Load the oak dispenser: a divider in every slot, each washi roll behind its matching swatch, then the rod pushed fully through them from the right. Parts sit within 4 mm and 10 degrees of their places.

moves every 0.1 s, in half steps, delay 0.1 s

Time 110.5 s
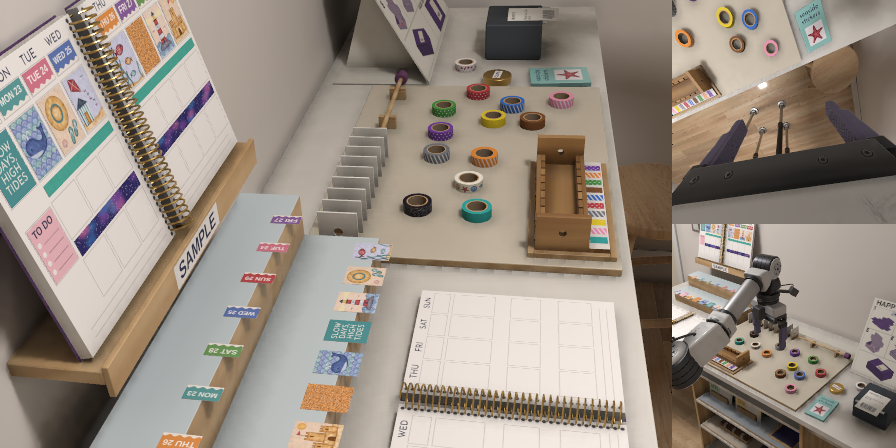C532 R607592584500600500538500592110e690568570

hold
B504501500
B512503500
B518505500
B514504500
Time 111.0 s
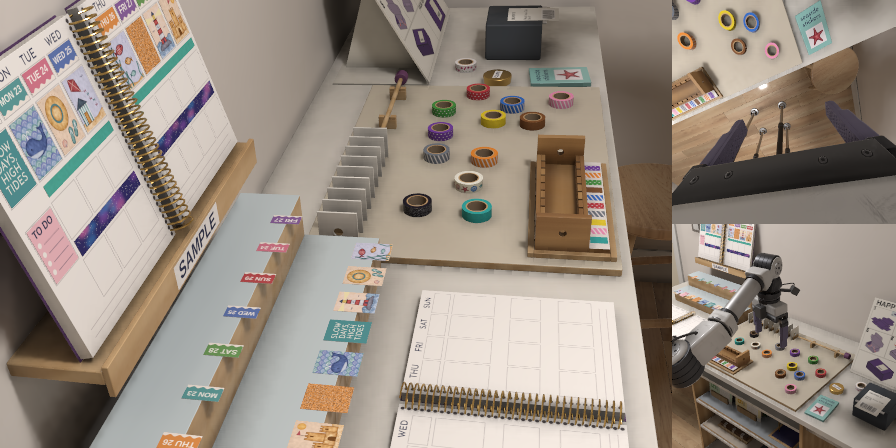C532 R605592584500600500538500592110e689568570

hold
hold
hold
hold
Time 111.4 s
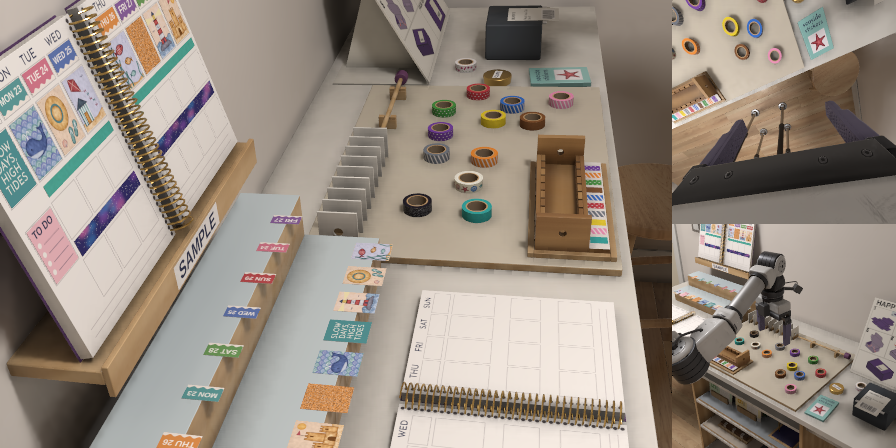C532 R602592585500600500538500592110e685568571

hold
hold
hold
hold
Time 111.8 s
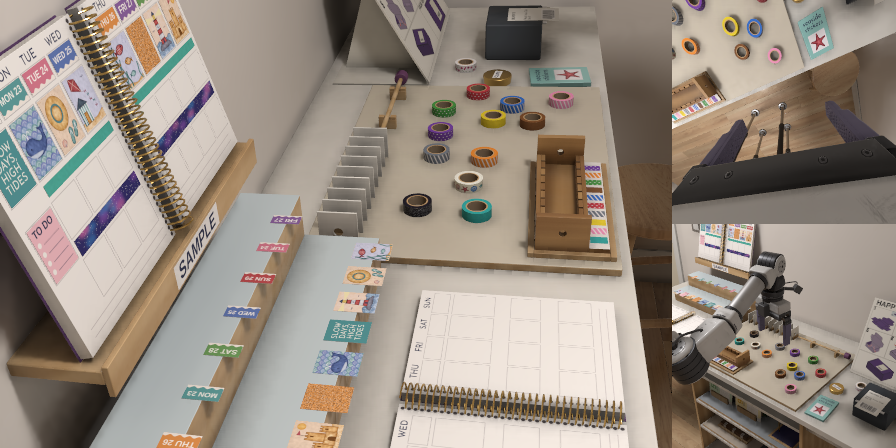C532 R602592585500600500538500592110e685568571

R496502497500500500460
R480506483500498500460e497472499
R458514466500498500460e488444499
R433522445500498500500e465438507
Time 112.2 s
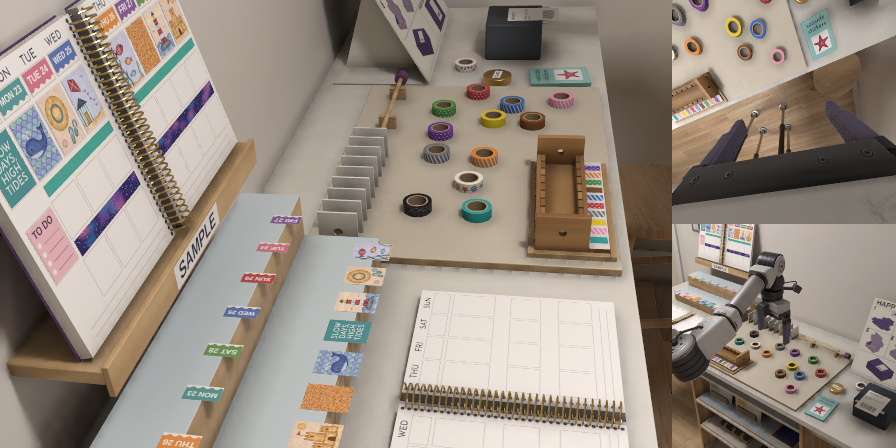C532 R599593582501600500538500593105e685566571

R414528430500496500460e439466520
R405532421500496500460e416490530
R402534420498496501460e405498529
R402532420498496501460
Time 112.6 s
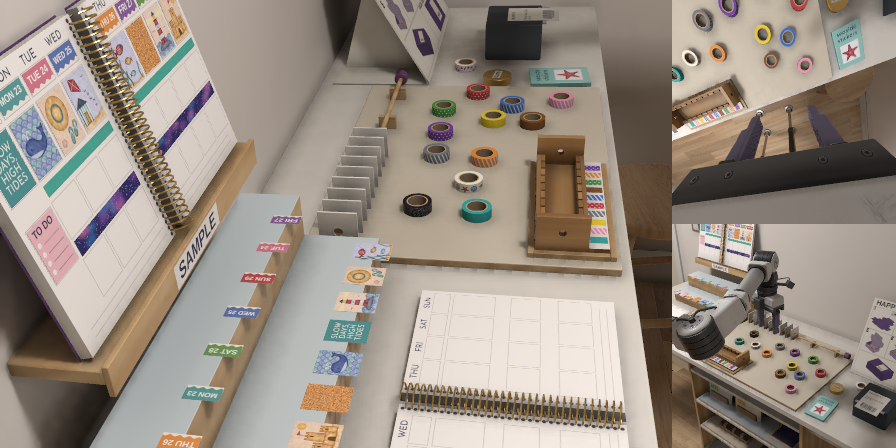C532 R582599568501600500536499593057e673557574

R405532421499496503467
R405532421501494502500
R403532422
R402532420500496500500
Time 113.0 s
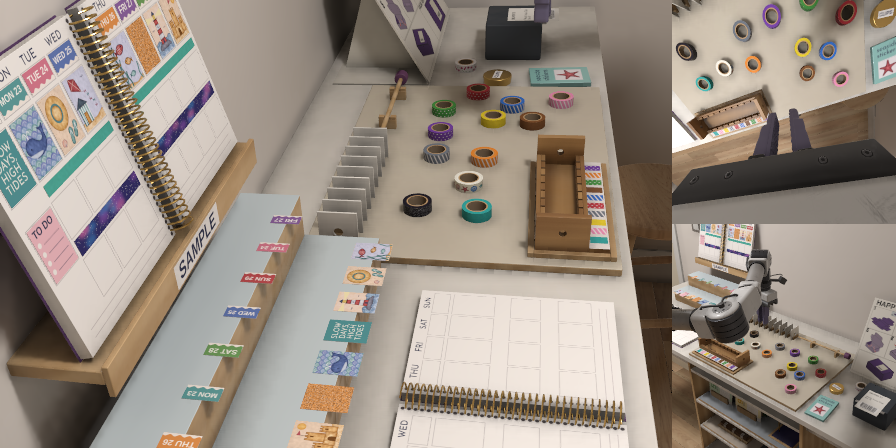C532 R561606551501600500532499595016e650557578

R402534420498496501500
R405534421498496501500
R405534421498496501500
R405534421501494502500
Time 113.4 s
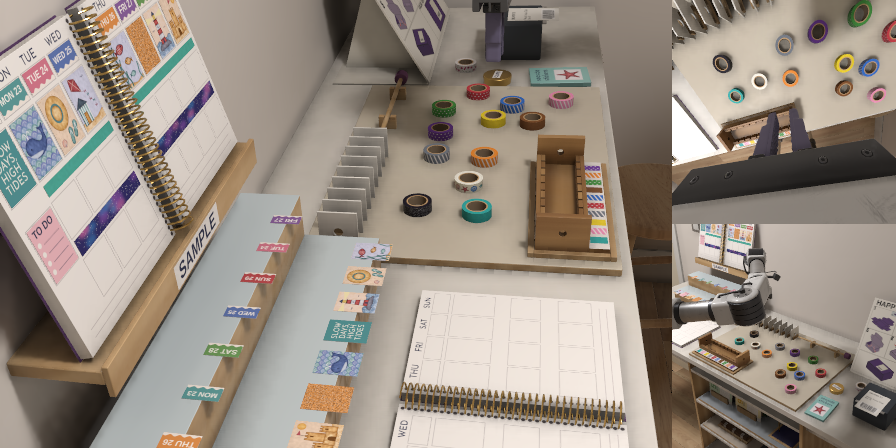C532 R541613534501600500530500595016e624558576

R405534421
R403532422500496500500
R403534422498496501500
R405534421498496501500
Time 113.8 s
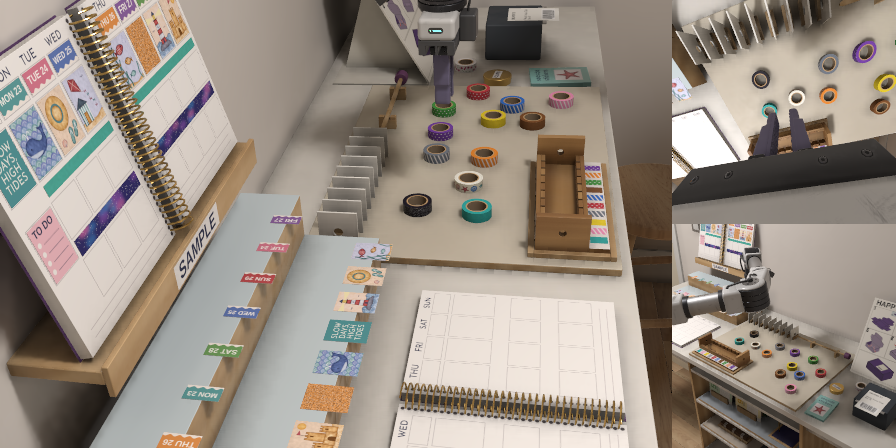C532 R521620517501600500527500596016e600561567

R405534421501496502500
R403534422501496502500
R404534423501494502500
R411538433
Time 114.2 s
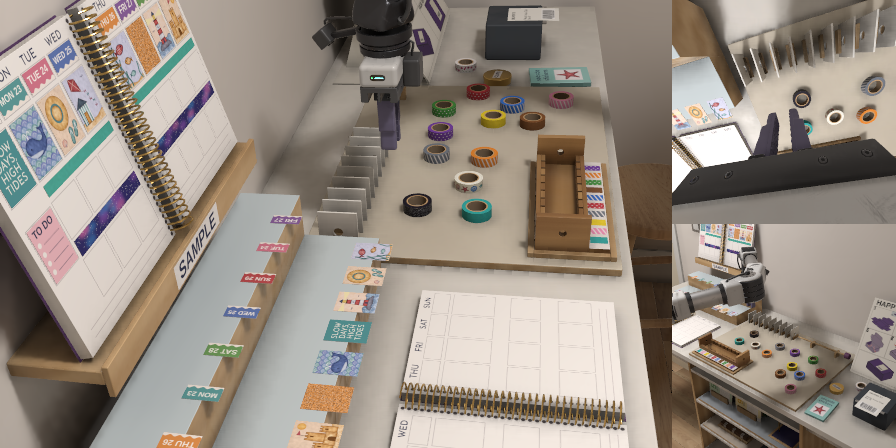C532 R501626500501600500524500597016e580566551

R421540444500496500500
R441542469
R462544492
R477538507
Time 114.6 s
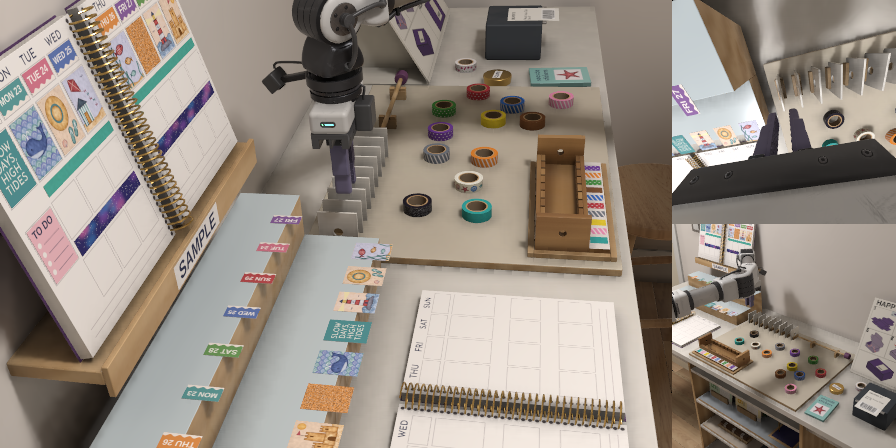C532 R487635490501600500522499598016e566571533

R484530508
R491516505
hold
hold
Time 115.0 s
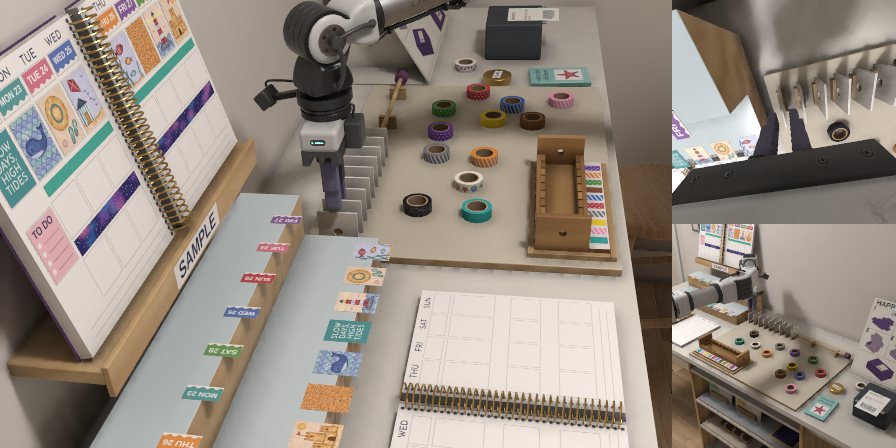C532 R484640491500600500522500598016e565575530

hold
hold
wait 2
R499510498
R499520498
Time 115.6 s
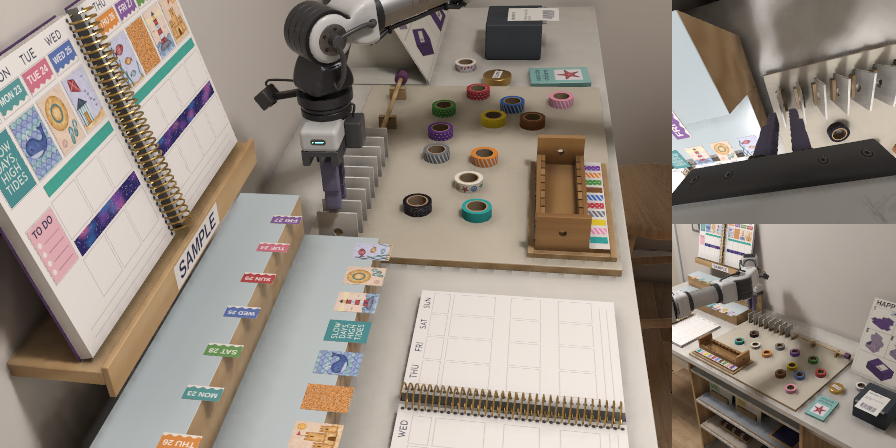C532 R484640491500600500522500598016e565575530

R498532496501502502500
R498534496
R501526497
R500514500
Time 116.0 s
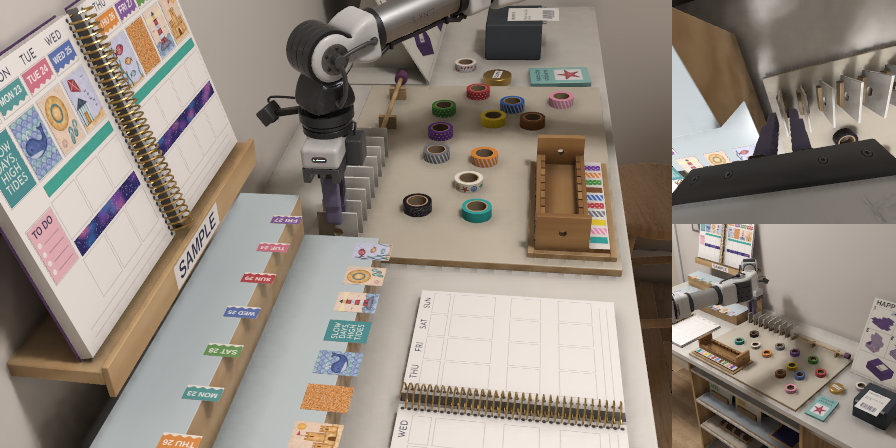C532 R483646491499600501523499597016e565577530

R500506500
hold
hold
R500500500498500501484
hold
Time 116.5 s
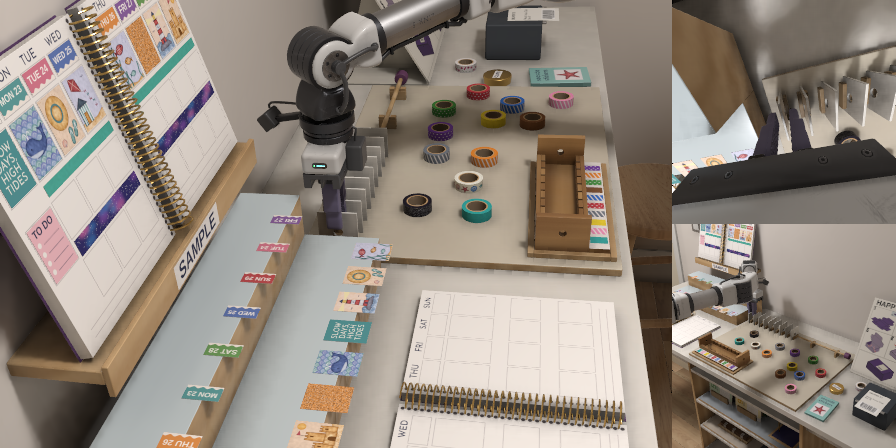C532 R483647491499600501523500597016e565578530

hold
hold
hold
hold
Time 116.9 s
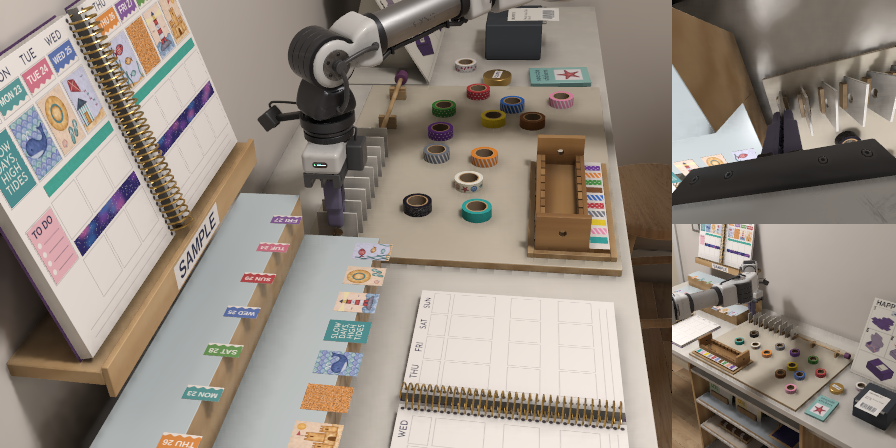C532 R483647491499600500523500597003e565578530

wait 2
R502482499
R509466500
R535458498503502501500
R567464495504502500500
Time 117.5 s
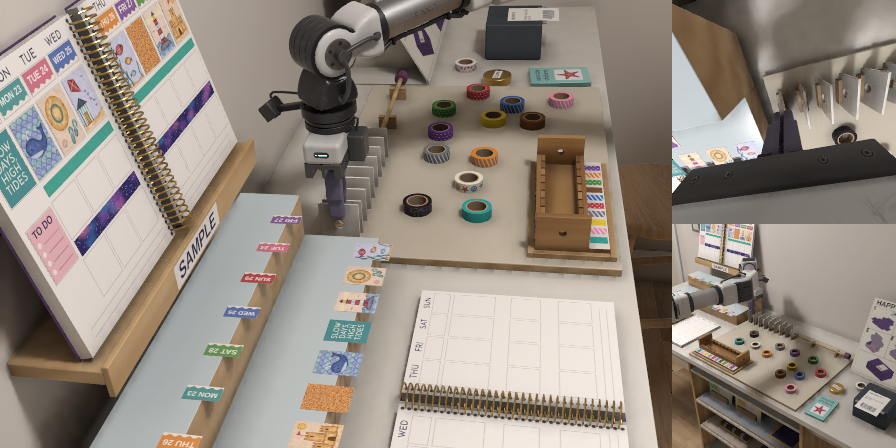C532 R485643491499600500523500597003e565577531

R595472492505500502500
R613480491505500502500
R621484490506502499500
R621486490506502499500
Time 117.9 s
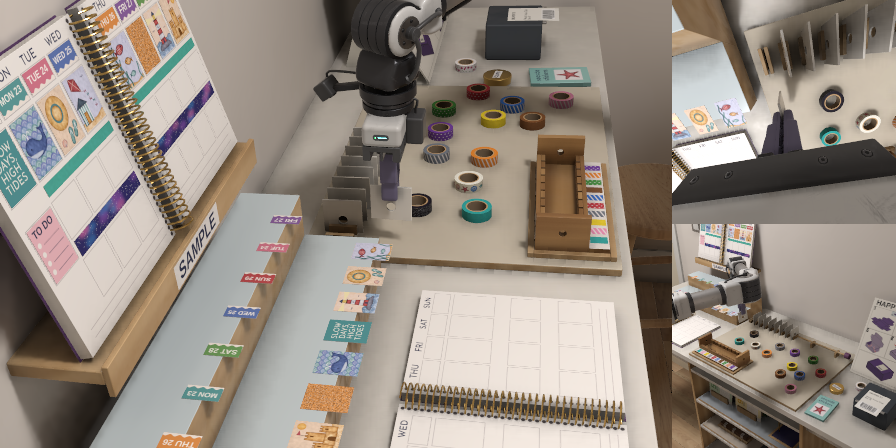C532 R505638489497600505524496597003e573570544

R621486490506502499500
R622486491506502499500e541484540
R622488489506500499500
R621492485504500500500
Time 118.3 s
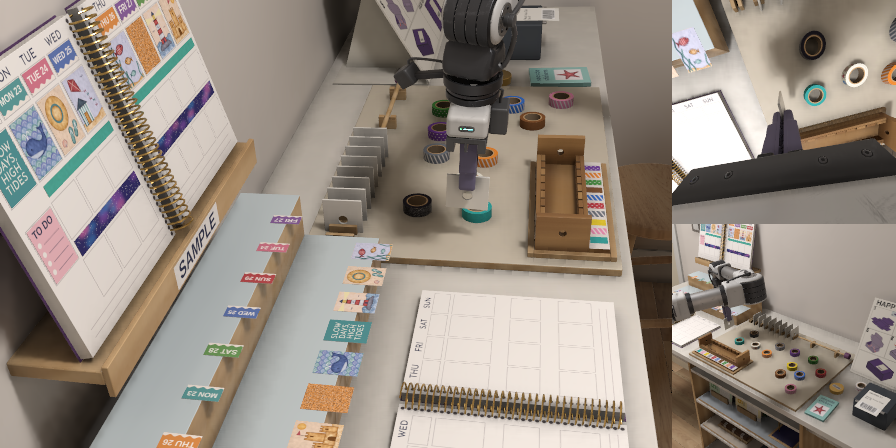C532 R530635487497600509525492596003e583565554

R616498481
R608504478
R578512482
R545516488
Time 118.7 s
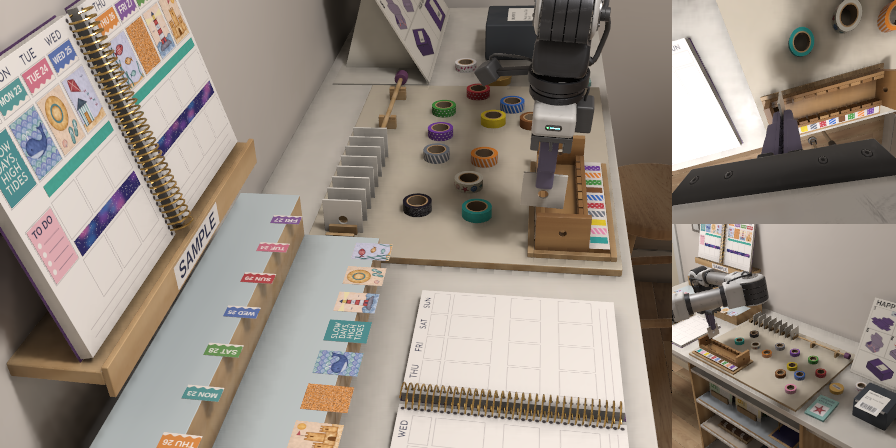C532 R554636483497599511525490596003e589563559

R519516493
R505512497
hold
R500502500
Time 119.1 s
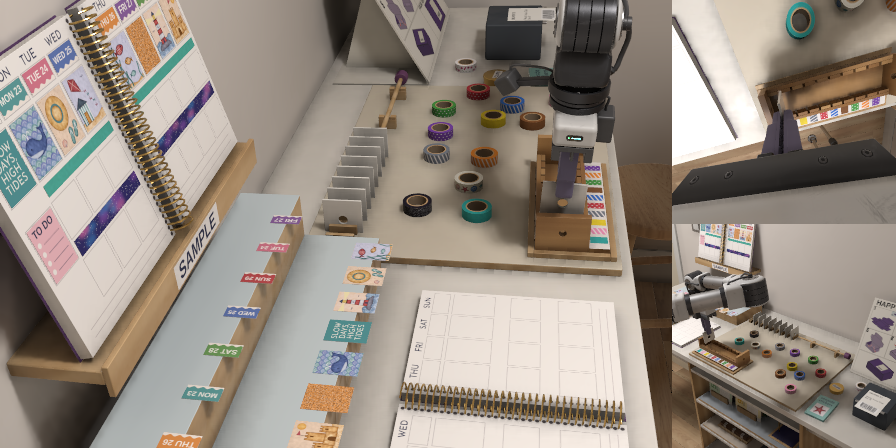C532 R557639482498599511525490596003e589564560

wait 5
R502506499501500502500
R502512499503502501500
R502510499
R500506500
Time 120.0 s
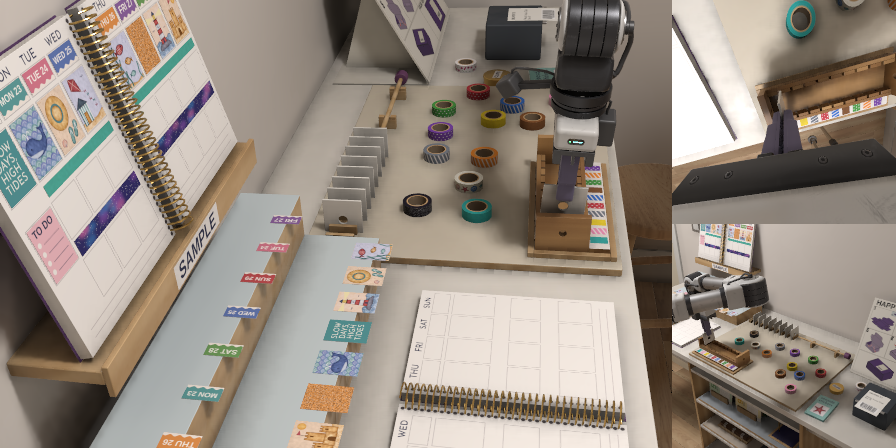C532 R558640482497599512525489596003e589564559

R501506502
R500506500
R498504496
R498504492
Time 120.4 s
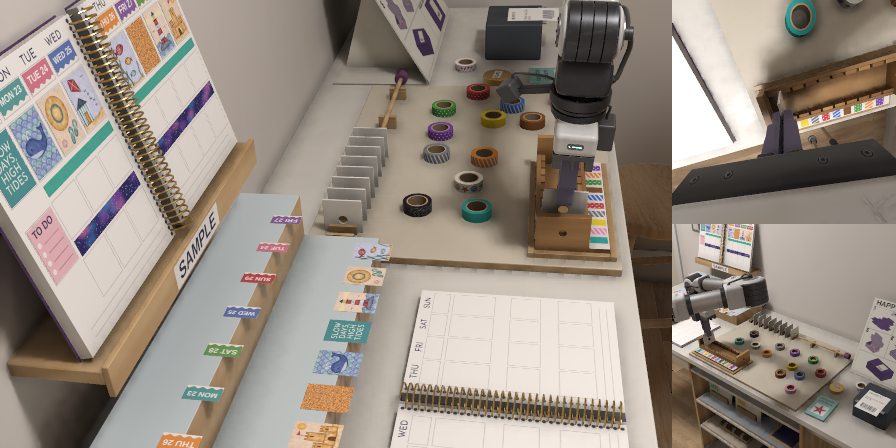C532 R558641482497599512526489596003e588565559

R501504493
R505504497
R504502500496500502500
R503504501496500500500
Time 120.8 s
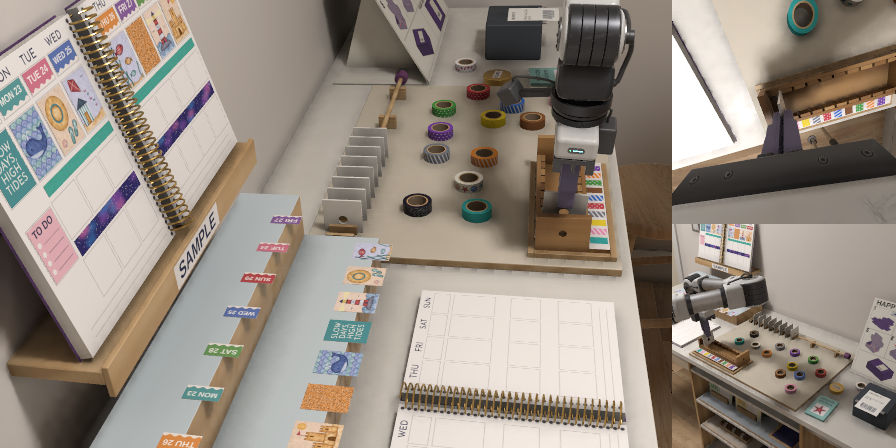C532 R558642482497599513526488596003e587565558

R502504499496494497500
R500504496496488497500
R499506498491492496500
R497508504486500494500
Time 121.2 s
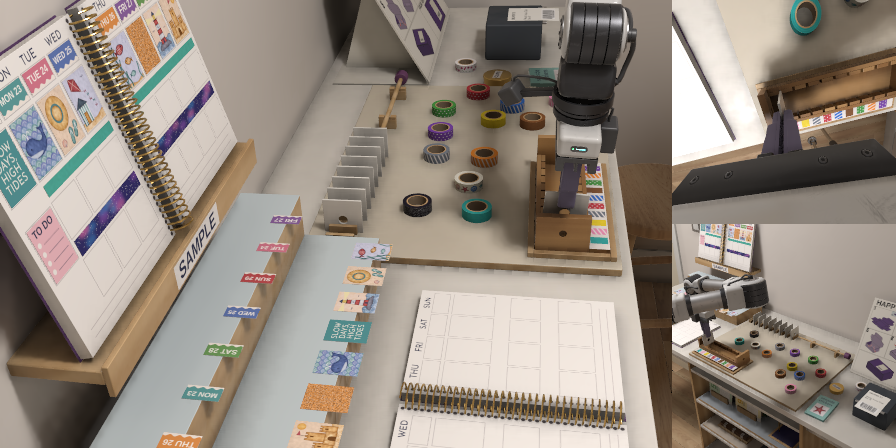C532 R558642482496599511522490597003e588565559

R497504504
hold
hold
R498506501496502500500
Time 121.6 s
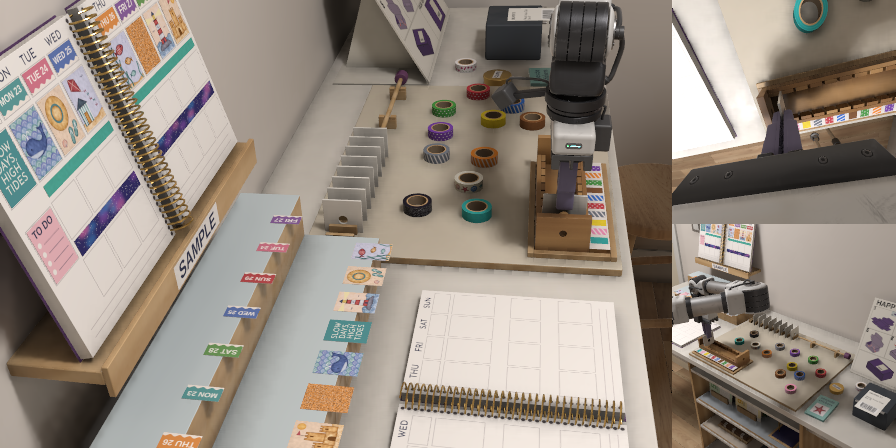C532 R558643482499600504522496598003e592568562

R499512503493502499500
R499514503493500499500
R500510500497500499510
hold
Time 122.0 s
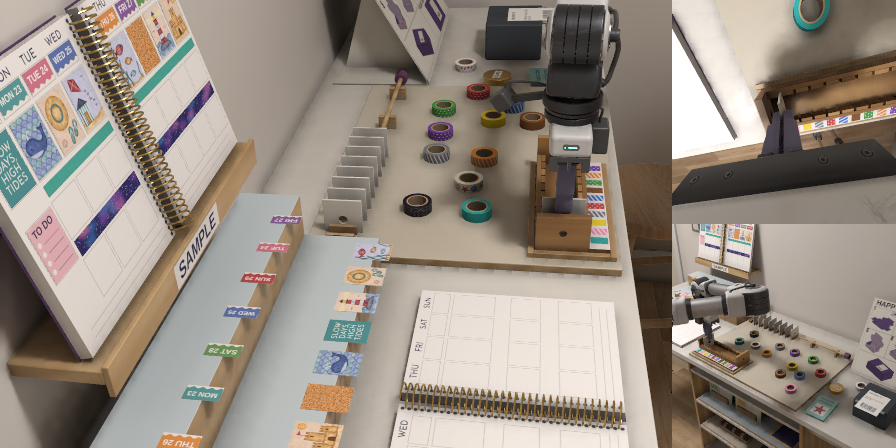C532 R557645483500600501522499597003e594570564

R500502500
hold
hold
hold
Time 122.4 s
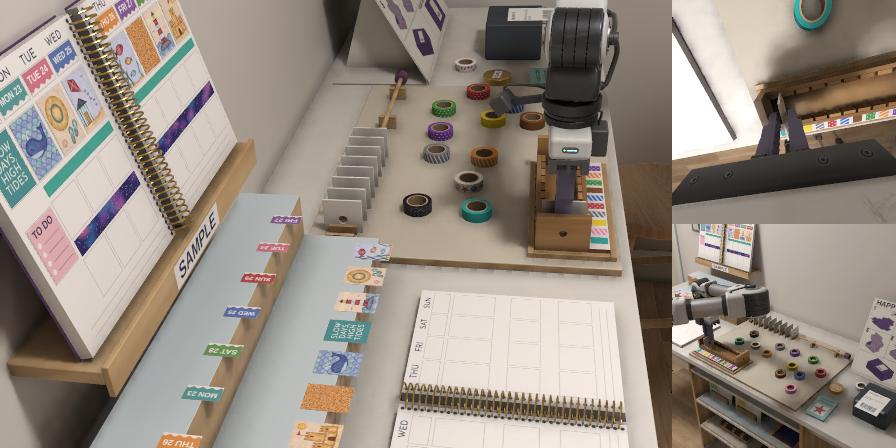C532 R557645483500600501523499597013e594570564

hold
hold
hold
hold
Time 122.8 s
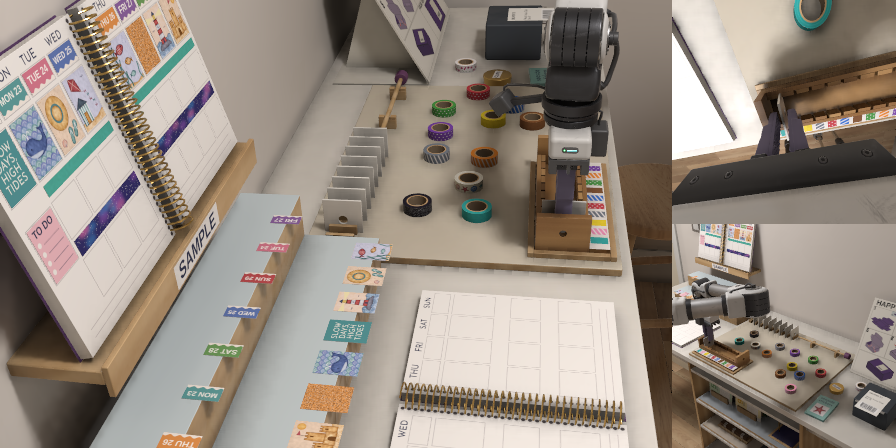C532 R557645483500600501523499597013e594570564

hold
R488484504
R472470508
R438466514
R405474522500500500503e477500482
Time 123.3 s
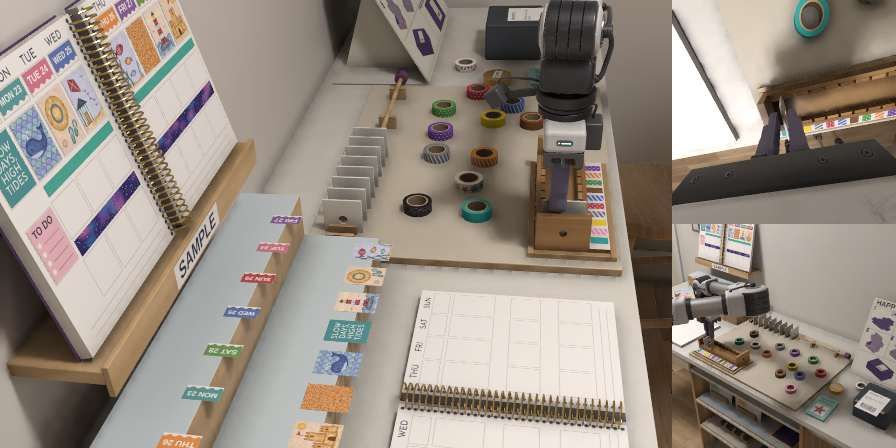C532 R555642483500600500523500597013e594569563

R381486527
R373498529
R369502529
R369504529
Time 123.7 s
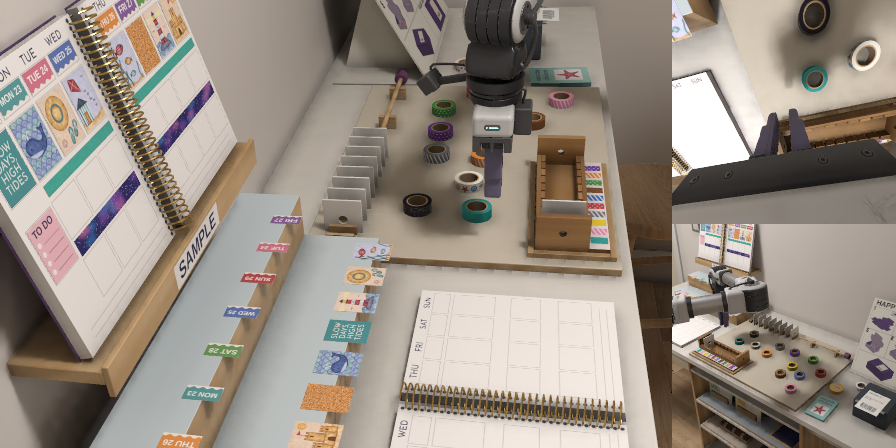C532 R532638488500600500523500597016e588569559

R369504529
R370506531
R372510530
R380516528
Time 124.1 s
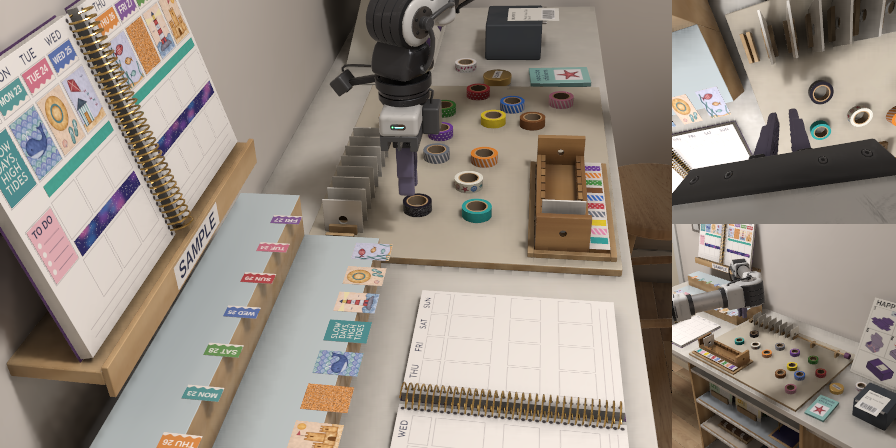C532 R505639494500600500523500597016e577571548

R413516518
R449514510
R478508505
hold
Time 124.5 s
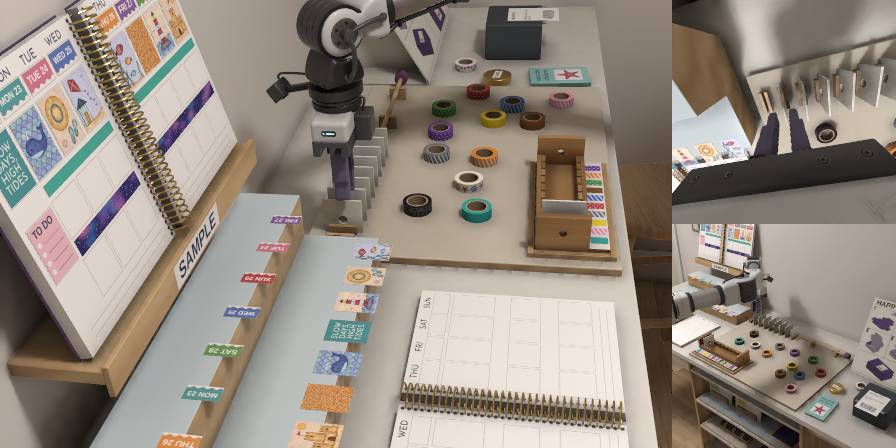C532 R486641498499600500523500597016e568574536

hold
hold
hold
R500508500
R500518500
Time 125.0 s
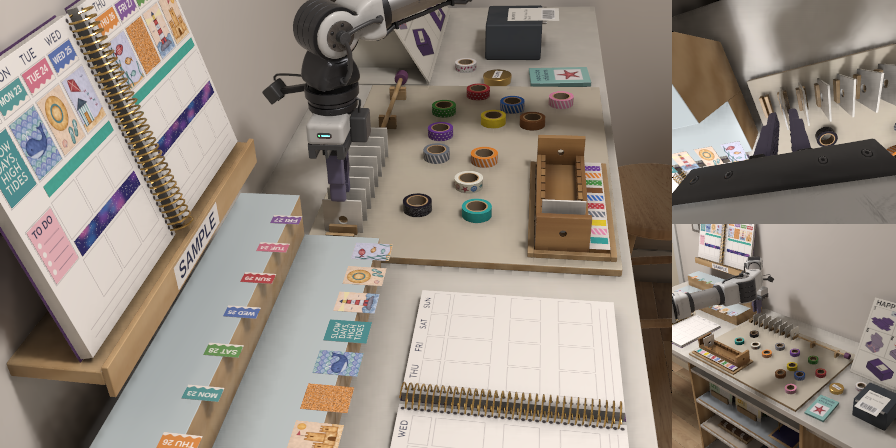C532 R485641498499600500523500597016e568575536

R500526500
R500526500502500499500
R503520501
R502512499
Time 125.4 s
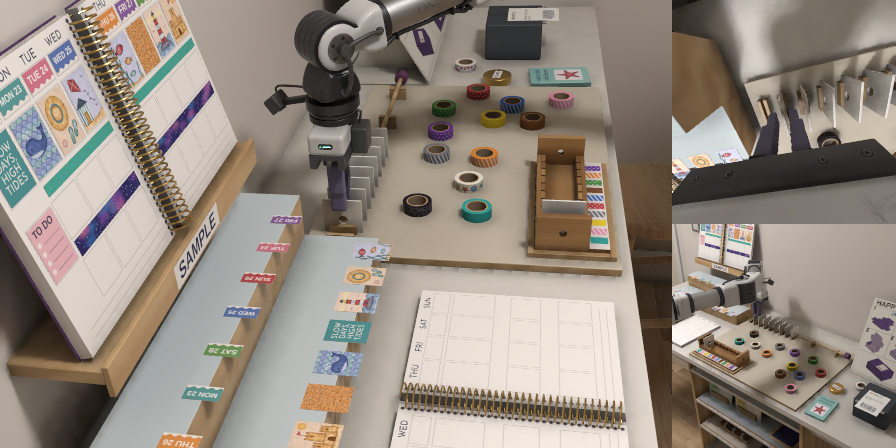C532 R485646499499600500523500597016e568577535

R500504500
hold
hold
R500500500500500500485
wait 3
